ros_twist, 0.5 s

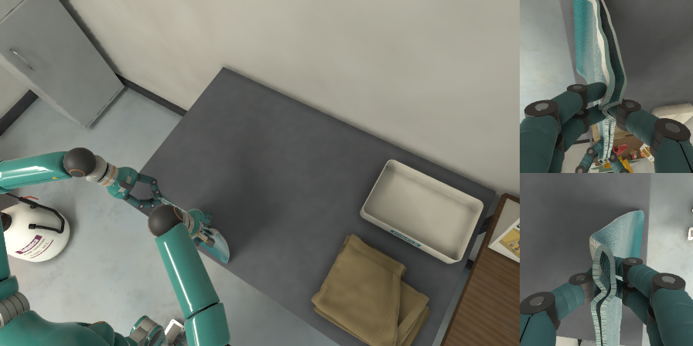R 549 -86 269, 19 -1 -98, -98 1 -19, 0, tips 0 -9 146, 12 4 147, -12 4 147. L 547 95 276, 16 -47 -87, 98 0 18, 0, tips 0 7 146, 12 -7 147, -12 -5 147. Base. Camera 499 -410 1170, 28 29 -92, 53 -84 -10

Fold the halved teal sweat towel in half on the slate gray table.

right_twist: {linear: {x: -0.033, y: 0.000, z: 0.042}, angular: {x: 0.01, y: 0.06, z: 0.00}}
right_gripper: {position: 0.000}
right_thumb: {thumb_x: 0.000, thumb_y: 0.000, thumb_z: 0.000}
right_index: {index_x: 0.000, index_y: 0.000, index_z: 0.000}
right_middle: {middle_x: 0.000, middle_y: 0.000, middle_z: 0.000}
left_twist: {linear: {x: -0.032, y: 0.000, z: 0.043}, angular: {x: 0.00, y: 0.04, z: 0.00}}
left_gripper: {position: 0.000}
left_thumb: {thumb_x: 0.000, thumb_y: 0.000, thumb_z: 0.000}
left_index: {index_x: 0.000, index_y: 0.000, index_z: 0.000}
left_middle: {middle_x: 0.000, middle_y: 0.000, middle_z: 0.000}
cmd_vel: {linear: {x: 0.000, y: 0.000}, angular: {z: 0.000}}
